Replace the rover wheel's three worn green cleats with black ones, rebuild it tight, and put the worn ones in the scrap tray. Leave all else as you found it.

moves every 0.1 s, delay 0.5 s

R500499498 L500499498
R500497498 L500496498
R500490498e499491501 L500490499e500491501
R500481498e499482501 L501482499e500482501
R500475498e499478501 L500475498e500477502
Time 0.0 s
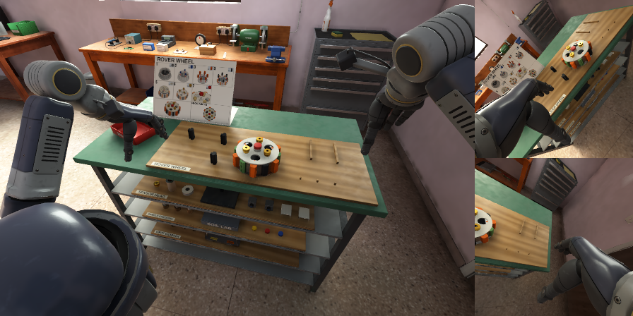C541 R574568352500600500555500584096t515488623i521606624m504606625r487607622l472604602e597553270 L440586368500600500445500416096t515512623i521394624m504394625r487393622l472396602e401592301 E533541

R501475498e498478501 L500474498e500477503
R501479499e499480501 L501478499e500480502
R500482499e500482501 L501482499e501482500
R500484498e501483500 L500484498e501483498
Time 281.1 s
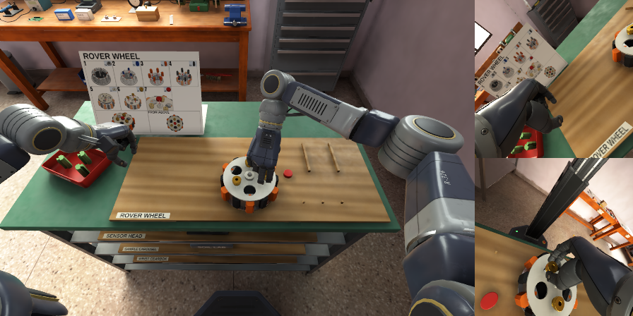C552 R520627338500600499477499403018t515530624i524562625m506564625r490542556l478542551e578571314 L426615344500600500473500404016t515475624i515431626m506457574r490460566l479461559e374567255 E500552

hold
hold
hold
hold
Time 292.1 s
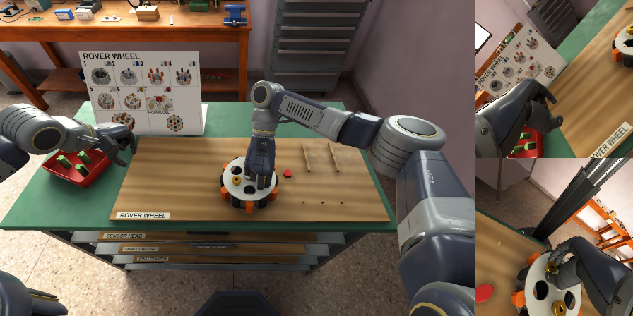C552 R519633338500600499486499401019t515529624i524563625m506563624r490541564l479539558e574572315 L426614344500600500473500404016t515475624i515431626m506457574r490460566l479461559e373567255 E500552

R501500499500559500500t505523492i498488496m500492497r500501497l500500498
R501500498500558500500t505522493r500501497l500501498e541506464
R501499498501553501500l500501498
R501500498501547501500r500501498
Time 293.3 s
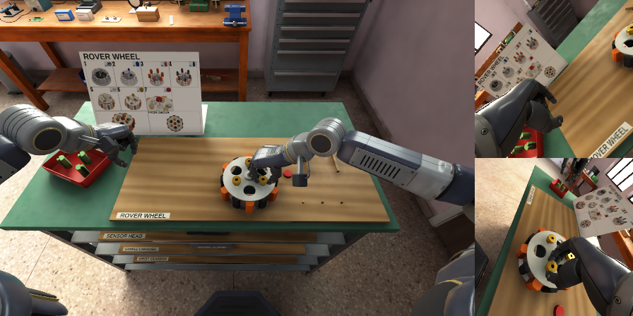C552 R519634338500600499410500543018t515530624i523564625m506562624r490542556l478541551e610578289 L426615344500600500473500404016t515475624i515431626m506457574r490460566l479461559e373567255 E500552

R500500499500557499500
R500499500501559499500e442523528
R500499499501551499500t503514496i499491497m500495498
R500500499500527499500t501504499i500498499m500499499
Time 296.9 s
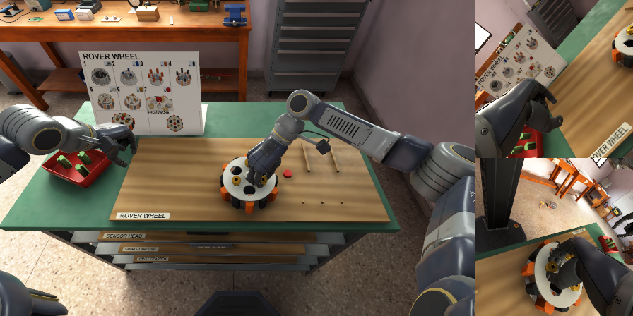C552 R519634338501600499412500453018t514531624i523564625m506563625r491540562l479540555e596578302 L426615344500600500473500404016t515475624i515431626m506457574r490460566l479461559e373567255 E500552

R501500498500537500500
R500500499500538500500
R500500499500541500500r500501499l500501499
R501499499500544500500
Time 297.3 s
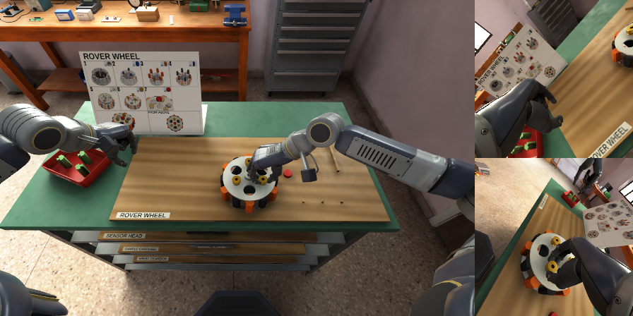C552 R519634338500600499403500525017t514531624i524563625m505563625r491540558l479540553e608577291 L426614344500600500473500404016t515475624i515431626m506457574r490460566l479461559e373567255 E500552

R501500499500549499500
R501500500500555499500r500502499e453530526
R501499500500559499500
R501499500500558499500t502519494i499491497m500492496e441521525
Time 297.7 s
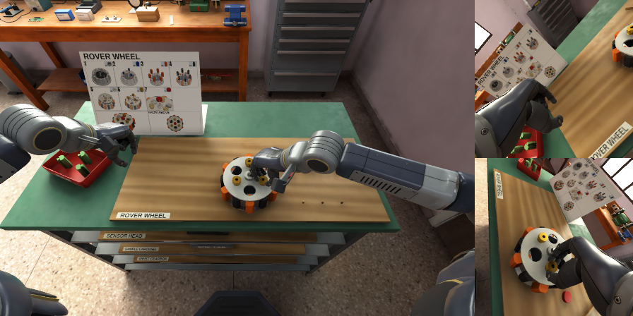C552 R519634338500600500432500574017t514531624i524563625m505563625r490541557l479541552e610580288 L426615344500600500473500404016t515475624i515431626m506457574r490460566l479461559e373567255 E500552

R501499499500538499500t501508498i499496499m500497499r500499500
R501499499500511499500t501500500i500501500m500501500
R502500499499481499500t501498500i500502500m500502500
R502500499499456499500t501498500i500504500m500503500e544483486
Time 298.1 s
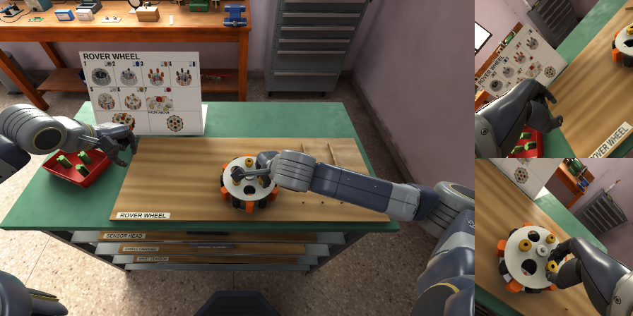C552 R519634338499600500499500600017t515530624i524563625m505563625r490542556l478542551e596593294 L426614344500600500473500404016t515475624i515431626m506457574r490460566l479461559e373567255 E500552

R502500498500444500500t500497500i500505500m500504500
R502500498500442500500i500503500e553471474
R501499498500447500500t499498499
R501499498499453501500t500499500r500499502l500499504
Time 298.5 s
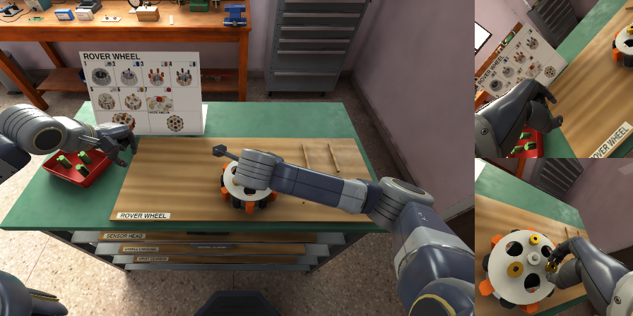C552 R519634338499600501551500586020t514529624i524564625m505564625r490542556l478542551e581600300 L426615344500600500473500404016t515475624i515431626m506457574r490460566l479461559e374567255 E500552

R500500499499456501500m501501500r500499506l500499503
R500500500500460501500i500501500r500499505l501498506
R501499500500463501500
R501499500500463501500r500500502l500500503
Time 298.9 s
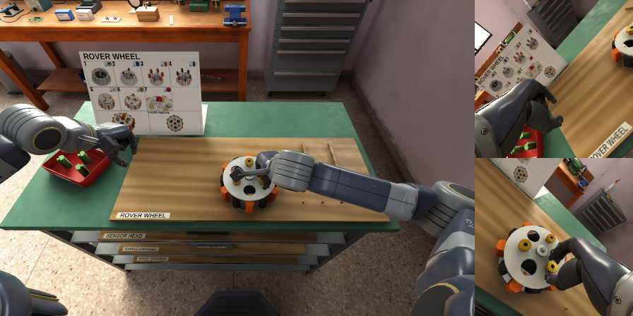C552 R519634338500600500478500598027t515526625i524568625m505568625r490542556l478542551e601590292 L426614344500600500473500404016t515475624i515431626m506457574r490460566l479461559e373567255 E500552

R500498500500462501500r500500502l500500502
R499498500500460501500l500500502e484519511
R500499499500457501500r500500502
R500500499500450500500r500500502
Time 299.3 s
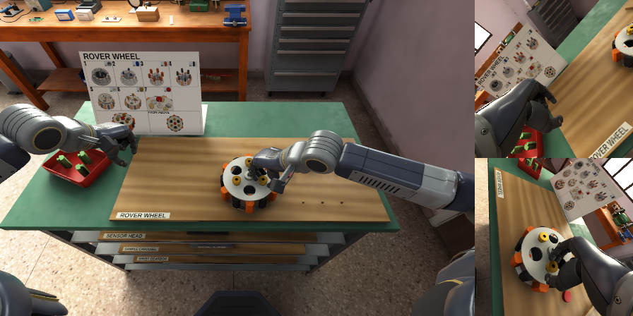C552 R519634338501600500422501563029t515524625i524568625m506569625r490540561l478540555e610577289 L426614344500600500473500404016t515475624i515431626m506457574r490460566l479461559e373567255 E500552

R500500499500444500500r500500502
R500500499500442500500e455489538
R500500499500442499500t500506500i500496500m500495500e452478537
R500499500500442499500
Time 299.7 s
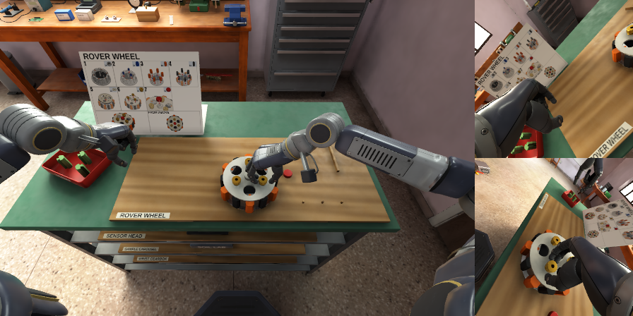C552 R519634338500600500400500502030t515525625i524569625m506569625r490540564l479539559e604580294 L426614344500600500473500404016t515475624i515431626m506457574r490460566l479461559e373567255 E500552

R500499500500447499500t500506500i500496500m500495500e452485523
R501499499500469499500t500500499i500496500m500495500
R501499499501490500500t499500499i500496500
Rt499507498i500499500m500498499
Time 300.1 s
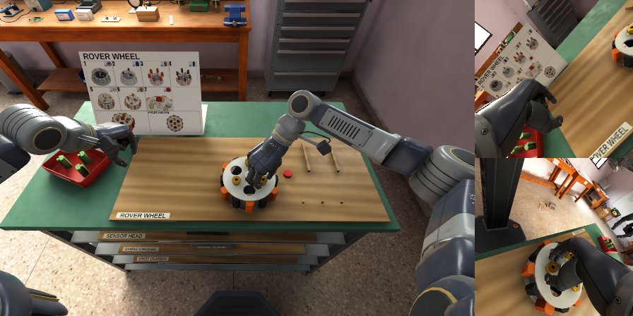C552 R519634338499600500424499435030t515524625i524569625m506569625r490540566l479539559e592579305 L426615344500600500473500404016t515475624i515431626m506457574r490460566l479461559e373567255 E500552

R502500499501500499500t500517496i499497499m500496498r500500498l500500498
Rt501524493i499493497m499492496r500500497
Rt501519495i499495498m500493497l501500497
R501499498500505500500t501519494i499494498m500491496r500500497
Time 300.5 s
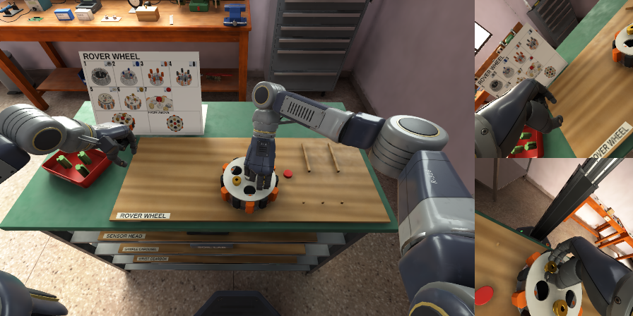C552 R519634338500600499485499401022t516527625i524565625m506564626r490540566l479539559e575572315 L426615344500600500473500404016t515475624i515431626m506457574r490460566l479461559e374567254 E500552

R501499498500527500500r500500497l501501498
R501500498500549500500t501518494m499492496l500500498e540511481
R501500498500557500500t501517495m499492497r500500497l500500498
R501500498501558500500t501516495i499495498m499493497l500500498e548511468
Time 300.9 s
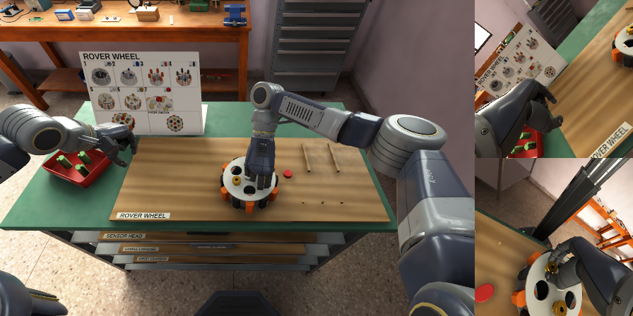C552 R519634338500600500486500401018t516529624i524563625m506563625r490540564l479539558e574572315 L426615344500600500473500404016t515475624i515431626m506457574r490460566l479461559e373567255 E500552

R501500499501559500500t502515496i499496499r499501497l500501498
R501500499500558501500t502514496l500501498e540504465
R501499499500551501500l500501498
R501499499501543501500t502513496r500501499
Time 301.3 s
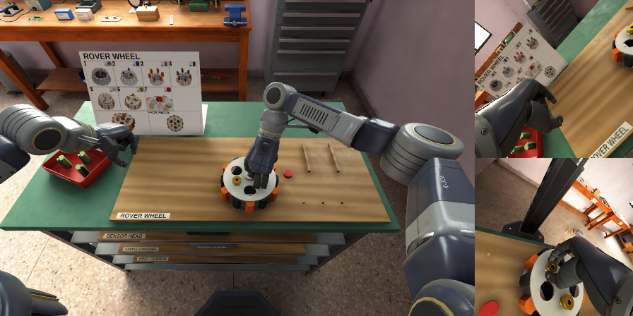C552 R519634338501600500449500414018t516530624i524563625m506563625r491540561l479540555e584575311 L426615344500600500473500404016t515475624i515431626m506457574r490460566l479461559e374567254 E500552

R500500499501540500500l500501499
R501500499500538500500r500501499
R501500499500536500500r500501499e504501494
R500500499500536500500
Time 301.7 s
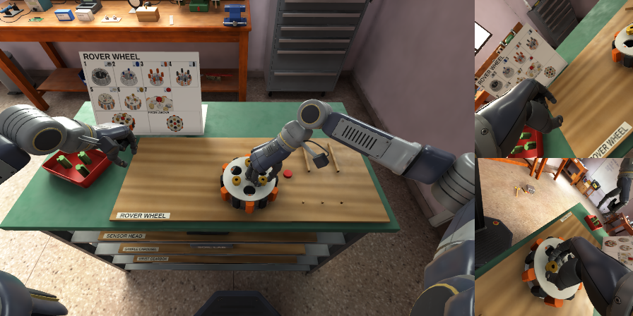C552 R519634338501600499401501484018t515530624i523563625m506564625r490541558l479541553e603578296 L426615344500600500473500404016t515475624i515431626m506457574r490460566l479461559e373567255 E500552

R500500499500539500500
R500500499500542500500
R501500500500545500500t500512497r500501500
R501500500500552499500e463530521
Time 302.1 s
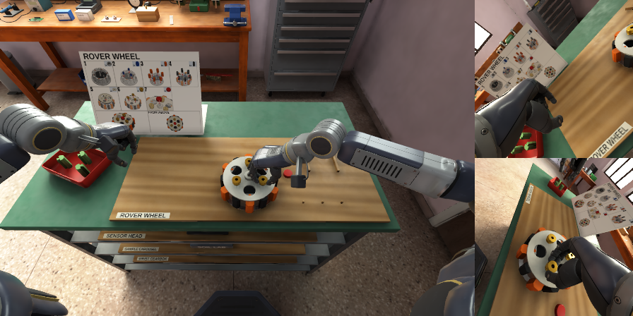C552 R519634338500600500411500545018t516530624i523564625m506564625r490542557l478542551e610575290 L426614344500600500473500404016t515475624i515431626m506457574r490460566l479461559e373567255 E500552

R501500500500557499500
R501500500501559499500e442525528
R501500499500552499500t500509498i500497499m500496499
R501499499500527499500t500502500i500499500m500499500
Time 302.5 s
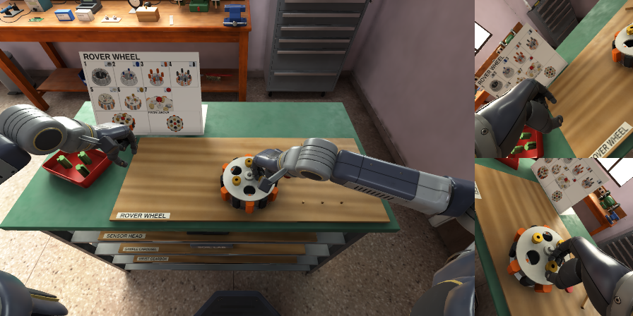C552 R519634338499600499451500587018t516530624i523564625m506564625r490542556l478542551e607584289 L426615344500600500473500404016t515475624i515431626m506457574r490460566l479461559e373567255 E500552

R502500499500499499500t501499500i500502500m500501500
R502500499500470499500t501498500i500503500m500502500e530487492
R502500499499450499500t501497500i500505500m500504500
R502500498499443500500i500503500e555474475
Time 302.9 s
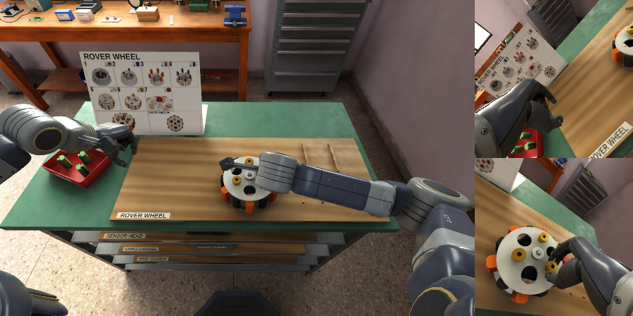C552 R519634338499600500531500595019t516530625i523563625m506563625r490543556l478542551e588596299 L426615344500600500473500404016t515475624i515431626m506457574r490460566l479461559e373567255 E500552

R501500498500444501500t500499499
R501499498500448501500t499499499r500500503l500500502e538467480
R500499498500453501500i500501501m500501500r500498506l501498505
R500499499500458501500t499499500i500501500r500499504l500499503
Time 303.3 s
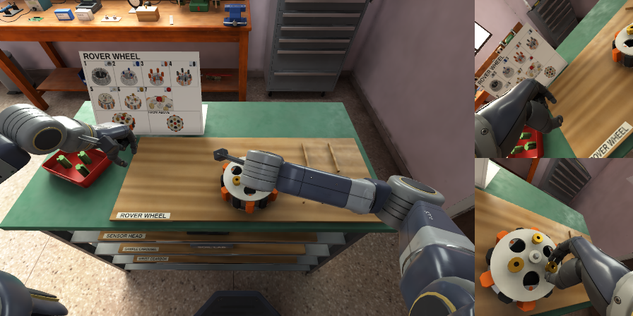C552 R519634338500600501534500594023t516527625i523565625m506565625r490543556l478542551e587597299 L426615344500600500473500404016t515475624i515431626m506457574r490460566l479461559e374567255 E500552

R501499500500462501500i500501500m501501500r500498505l501498505
R501499501500464501500r500498504l500499504e501477507
R500498501500464501500l501499503
R500498500500463501500r500500502l500500502
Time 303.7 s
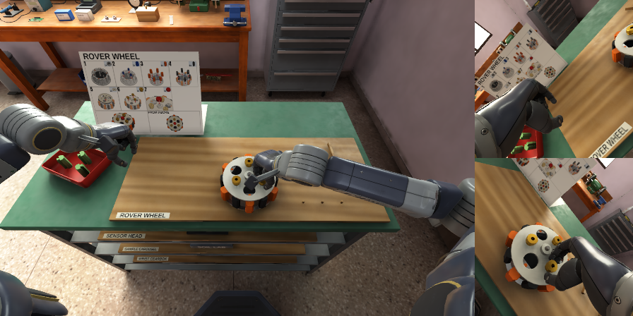C552 R519634338501600499454501589027t516525624i523568625m506568625r490543557l478542552e606584290 L426614344500600500473500404016t515475624i515431626m506457574r490460566l479461559e373567255 E500552

R499499499500461502500e484531507
R500500499500457501500l500500501
R501500499500450500500r500500501
R500499500500444500500
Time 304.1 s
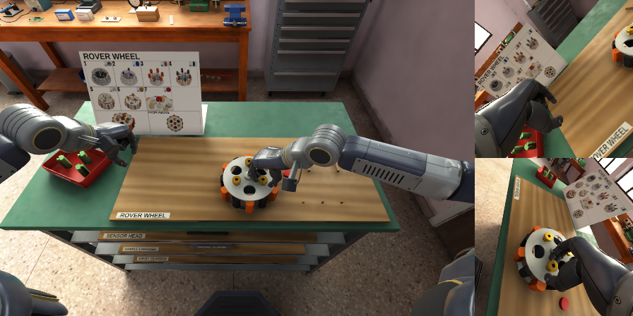C552 R519635338501600500412501547030t515524624i523569625m506569625r490540563l479539558e610572290 L426615344500600500473500404016t515475624i515431626m506457574r490460566l479461559e373567255 E500552

R499500499500442500500e453490538
R500500499500442499500t500505500i500496500m500495500e451479536
R501499499501442499500
R500498500501453500500i500496500m500495500e458485521
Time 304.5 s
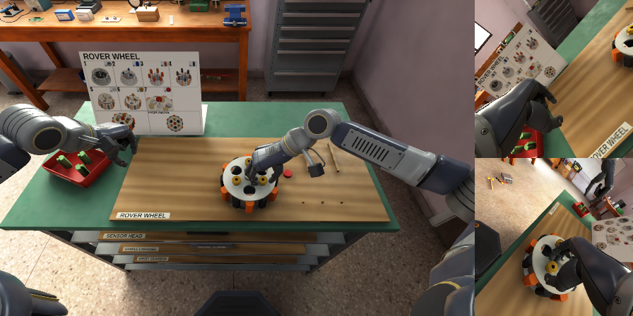C552 R519634338500600500401500489030t515524624i523569625m507569625r490540565l479539559e604580295 L426615344500600500473500404016t515475624i515431626m506457574r490460566l479461559e373567255 E500552

R500499500500474499500t499499500i500496500m500495500
R501500499500501499500i500496500
R502500499501532499500t500504499i500499500m500499499r500500499
R503500499501552499500t501510498i500499499m499499498r500500497l500500498e544511479
